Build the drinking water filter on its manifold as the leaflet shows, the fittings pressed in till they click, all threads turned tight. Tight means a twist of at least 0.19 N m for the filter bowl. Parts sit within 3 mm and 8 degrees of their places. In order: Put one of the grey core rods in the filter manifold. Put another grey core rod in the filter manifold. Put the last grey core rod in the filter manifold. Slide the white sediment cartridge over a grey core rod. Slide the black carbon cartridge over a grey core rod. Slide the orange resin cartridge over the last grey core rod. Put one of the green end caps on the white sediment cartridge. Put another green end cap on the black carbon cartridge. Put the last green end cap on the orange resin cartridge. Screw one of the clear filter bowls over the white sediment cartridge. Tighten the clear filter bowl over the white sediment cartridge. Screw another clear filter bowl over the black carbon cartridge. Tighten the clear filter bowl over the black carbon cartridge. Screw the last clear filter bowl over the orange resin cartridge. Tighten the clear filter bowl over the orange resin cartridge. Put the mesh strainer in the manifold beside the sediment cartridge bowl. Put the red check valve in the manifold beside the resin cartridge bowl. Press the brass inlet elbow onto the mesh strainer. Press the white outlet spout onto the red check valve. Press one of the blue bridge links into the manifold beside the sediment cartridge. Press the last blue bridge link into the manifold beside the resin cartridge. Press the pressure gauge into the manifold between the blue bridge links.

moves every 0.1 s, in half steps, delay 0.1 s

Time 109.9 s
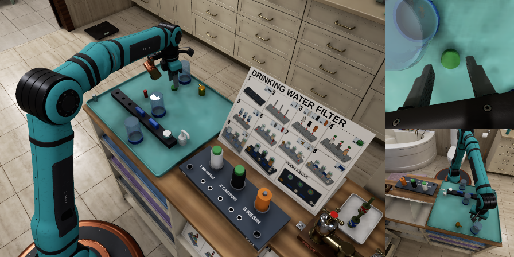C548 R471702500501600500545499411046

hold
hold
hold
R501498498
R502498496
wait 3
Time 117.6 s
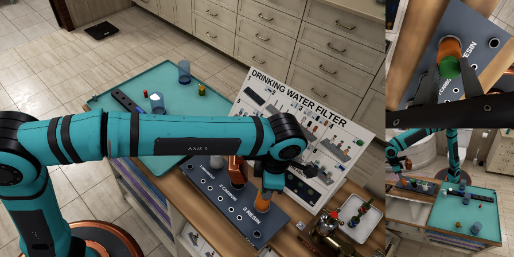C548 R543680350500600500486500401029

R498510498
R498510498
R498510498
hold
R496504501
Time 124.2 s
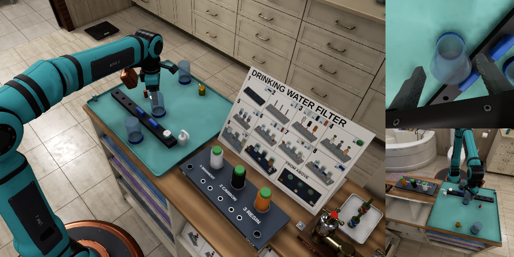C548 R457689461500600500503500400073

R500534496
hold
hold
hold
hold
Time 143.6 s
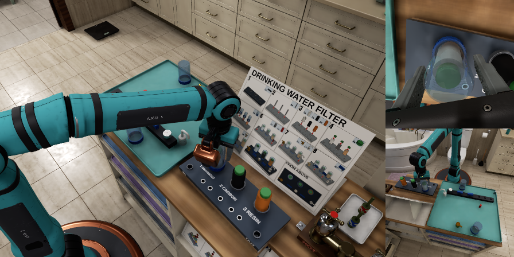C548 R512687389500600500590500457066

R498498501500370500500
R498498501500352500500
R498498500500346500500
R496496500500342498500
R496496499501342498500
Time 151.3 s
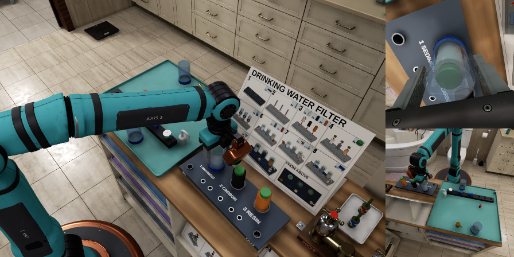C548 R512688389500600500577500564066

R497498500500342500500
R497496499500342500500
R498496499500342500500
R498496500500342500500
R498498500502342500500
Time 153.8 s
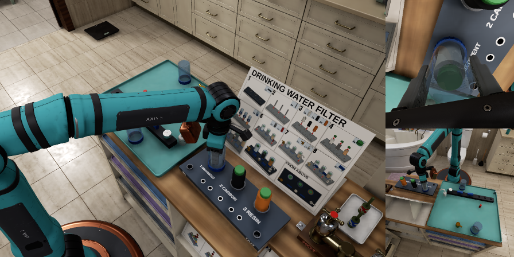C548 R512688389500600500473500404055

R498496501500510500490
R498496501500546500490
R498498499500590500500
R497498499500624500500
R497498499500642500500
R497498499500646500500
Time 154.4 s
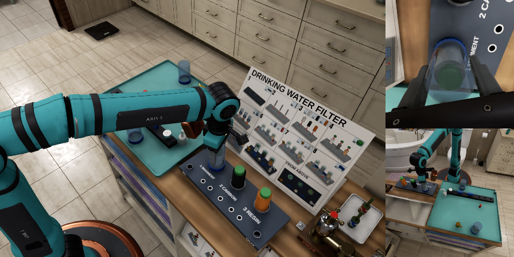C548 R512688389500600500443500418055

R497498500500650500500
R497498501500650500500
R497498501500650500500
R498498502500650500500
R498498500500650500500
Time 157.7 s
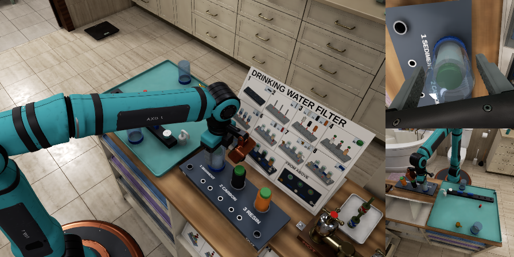C548 R512688389500600500568500573072

R499416501501496499500
R497402506500492500500
R494400520500482500500
R488406538500470500500
R480422568500460500500
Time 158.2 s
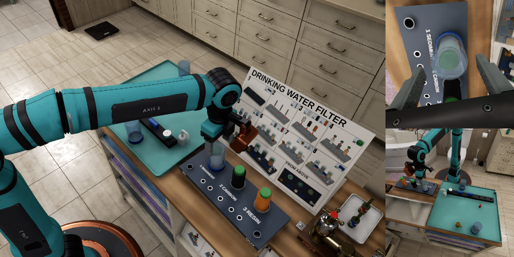C548 R512675390500600500566500575072

R474440595500454500500
R470462616500450500500
R467480627500448500500
R465496631500448500500
R465504633502448499500
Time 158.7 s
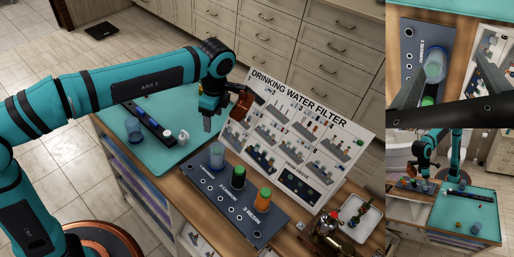C548 R508664406500600500542500591072

R465510633502448499500
R466512634502446499500
R466514633500446502500
R465514635500446502500
R466514636502446502500
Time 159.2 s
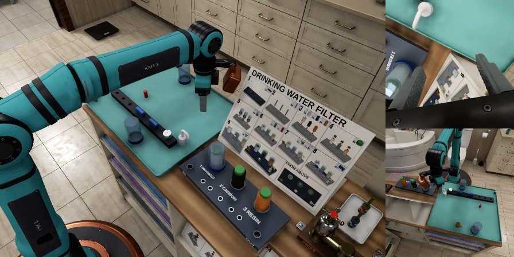C548 R502666431501600499509501600072

R465514635502448500500
R465514634502448500500
R466514635502448500500
R465514634502446500500
R465514634502446501500
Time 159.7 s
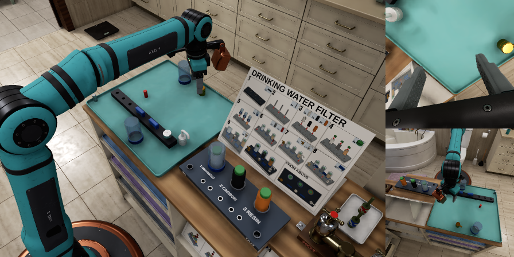C548 R496669456500600499475501597072

R466514634502446501500
R466514633500448500500
R467514633500448500500
R467514634500448500500
R467516633502448501500
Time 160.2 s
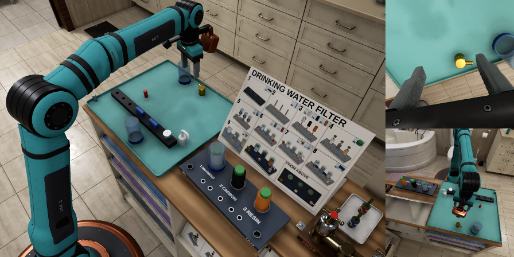C548 R490672481500600499444501583072

R467520632502448501500
R468526628501448501500
R470532618501450501500
R476536593503458500500
R483536565503468500500
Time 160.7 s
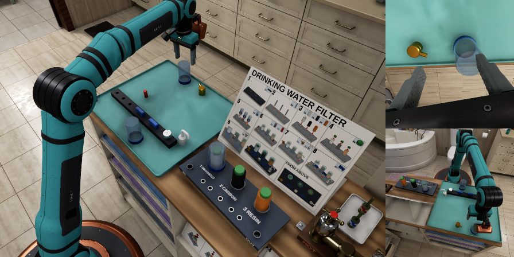C548 R485676506500600499419501559072

R490526535
hold
hold
hold
R499498498500500500500
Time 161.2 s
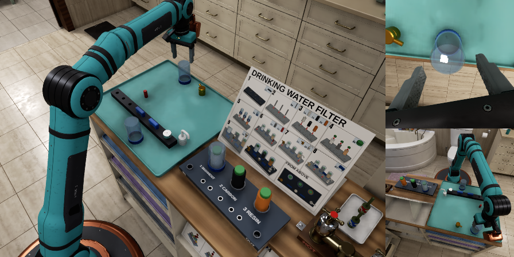C548 R483681514500600500412500547072

hold
R501502497
R500518496
R500536496
R500554496
R500562496
R502560495
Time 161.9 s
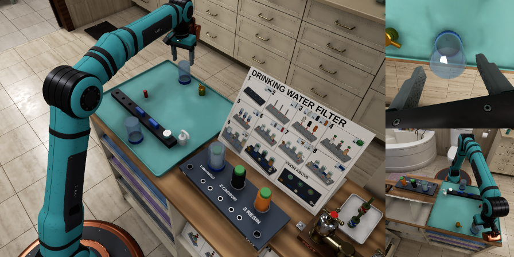C548 R483685514500600500412500547072

R502550495
R500532496
hold
hold
hold
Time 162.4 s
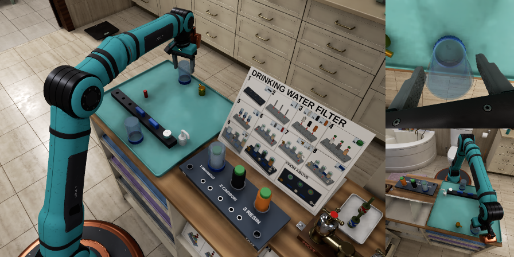C548 R483695513500600500412500547072

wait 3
R501498497
hold
hold
R501498497
hold
hold
R499498498500500500460
R499498498500500500460
R499496498500500500460
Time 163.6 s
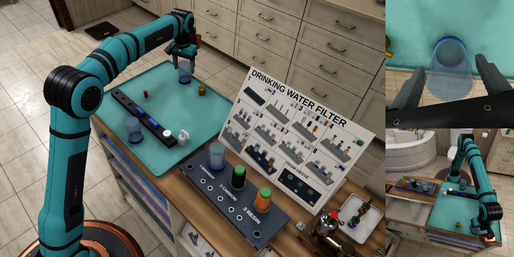C548 R483695513500600500412500547060

R499496498500500500490
R501490497500498500490
R502468495500492500490
R503440489500484500500
R508414469500472500500
R516402443500462500500
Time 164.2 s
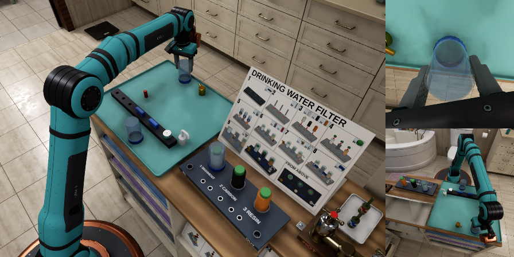C548 R483692513500600500411500545055

R524408414500454500500
R533420392500450500500
R537436376500448500500
R540452368500448500500
R541462362500448500500
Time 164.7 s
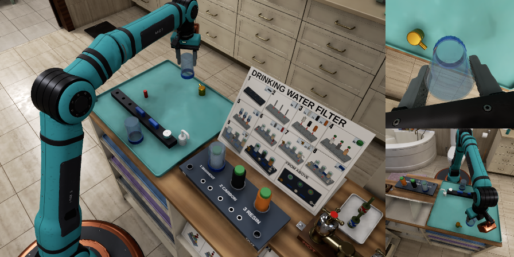C548 R488677499500600500402500518055

R542468360500446500500
R541470360498446500500
R541470361498446500500
R541472361498446500500
R541472361500448500500
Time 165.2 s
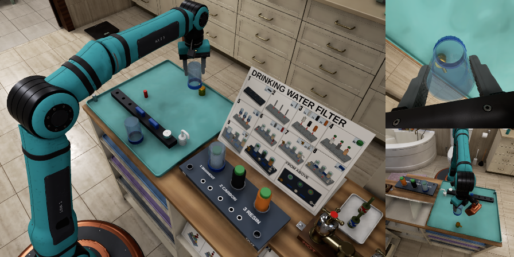C548 R496671473500600500401500484055

R542472360500448500500
R542472360500448500500
R542470360498446499500
R541472360498446499500
R541472360498446499500
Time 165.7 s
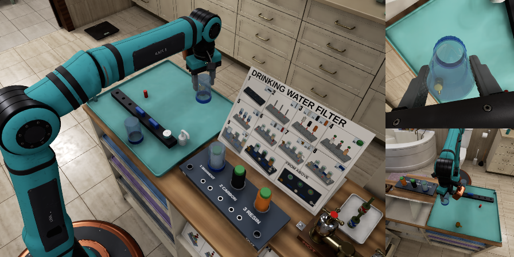C548 R504666448500600501413500451055

R541472362498446499500
R541470360498446499500
R540472360498446499500
R542472360499448499500
R542472361499448498500
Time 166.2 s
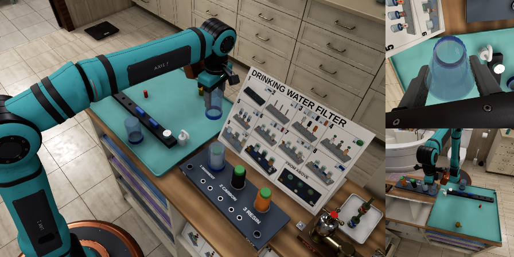C548 R512661422500600500435500424055

R542472362499448498500
R540472360500446500500
R540474361498446501500
R541478360498446501500
R540486363497448499500
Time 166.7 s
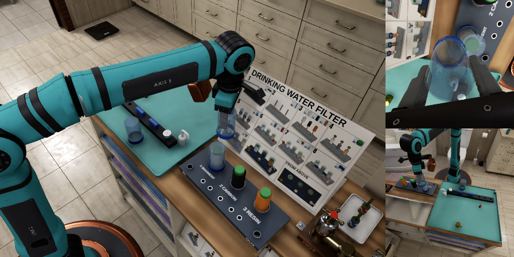C548 R520657396500600501465501407055

R537498368498450499500
R532516388498454498500
R525534413498462498500
R515546444498472500500
R507548472
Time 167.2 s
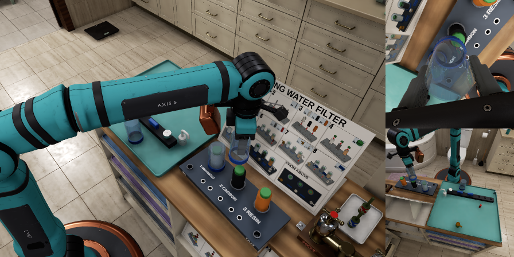C548 R527657373500600500496500400055

R502536488500492500500
hold
hold
hold
hold
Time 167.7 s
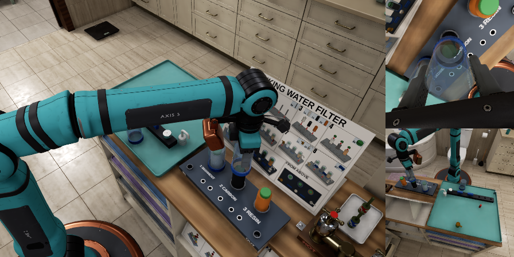C548 R528664370500600500503500400055

hold
hold
hold
R496496500
R494496500
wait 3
R498498500
R498500500
R498504500
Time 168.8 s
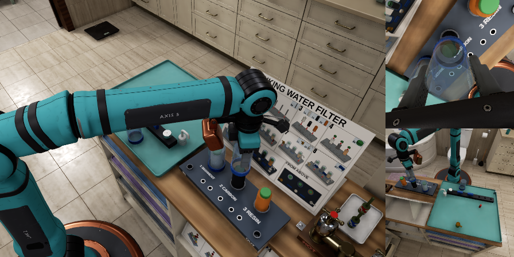C548 R528664370500600500503500400055

R498522500
R498542500
R498564500
R498576500
R496578498
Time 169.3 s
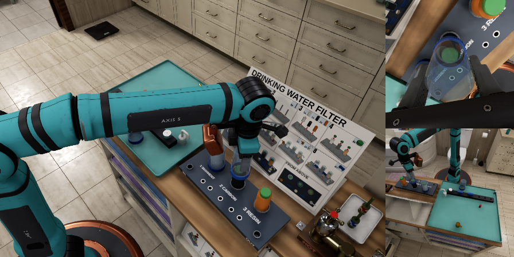C548 R528671370500600500503500400055

R496572498
R496554498
R496538500
R498520500
hold
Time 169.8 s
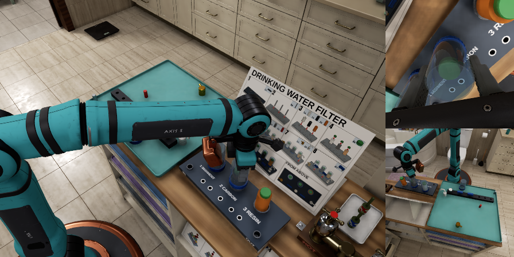C548 R528683370500600500503500400055

hold
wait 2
R498498500
R498500500
R498504500
R498506500
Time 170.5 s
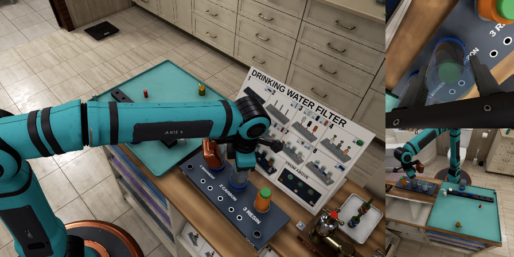C548 R528684370500600500503500400055

R498508500
R498508500
hold
R498504500
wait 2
R498504500500542500500
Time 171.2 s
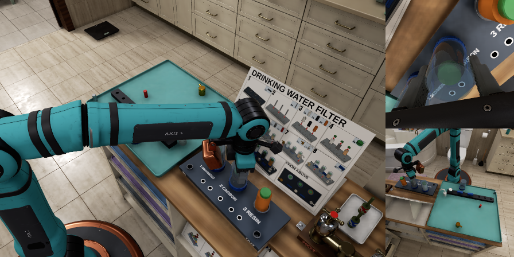C548 R528685370500600500503500400055

R498504500500586500500
R498504500500626500500
R498504500500644500500
R498504499500652500500
R497504499500654500500
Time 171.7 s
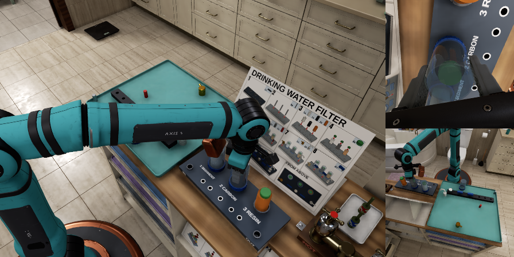C548 R528685370500600500447500415055

R499504498500654500500
R498504499500654500500
R498504499500654500500
R498504499500654500500
R498504500500654500500
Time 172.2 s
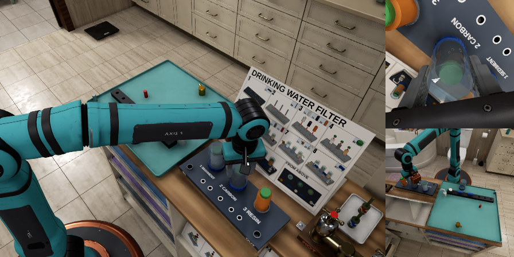C548 R528685370500600500400500498055

R498504500500654500500
R498504499500654500500
R497504499500654500500
R497504500500654500500
R497504500500654500500
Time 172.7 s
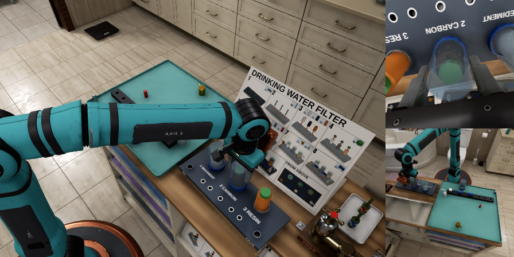C548 R528685370500600500443500582055

R497504501500656500500
R498504499500656500500
R498504500500654500500
R498504500500654500500
R498504501500654500500
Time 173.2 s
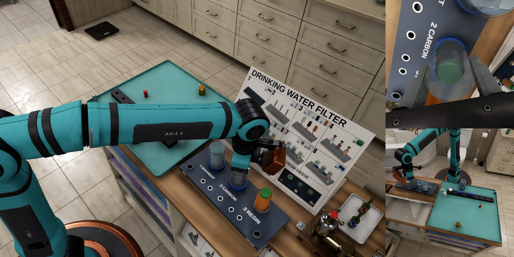C548 R528686370500600500537500593055

R498504501500654500500
R497504500500654500500
R497504500500654500500
R497504501500654500500
R498504499500648500500
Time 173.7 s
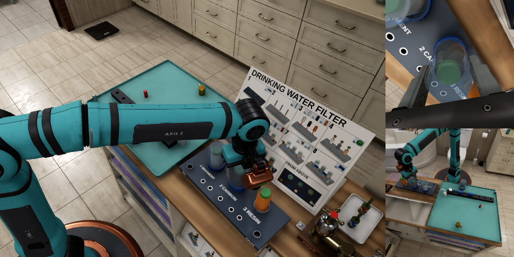C548 R528686370500600500598500521055

R498504500500612500500
hold
hold
hold
hold
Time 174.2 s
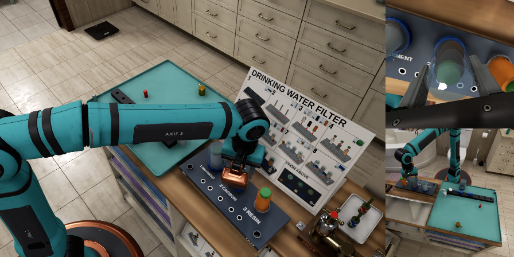C548 R528686370500600500593500464055

hold
R497496499
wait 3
R497498499500500500511
hold
R497498499500496500500
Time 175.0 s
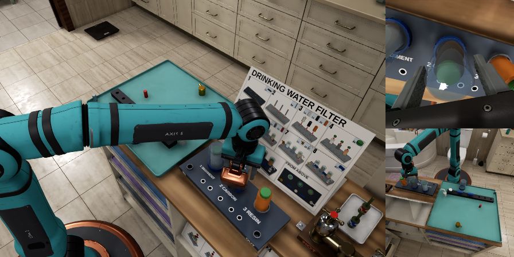C548 R528686370500600500593500463066

R498500501500464500500
R498502501500420500500
R498504501500382500500
R498502500500358500500
R498500500500348500500
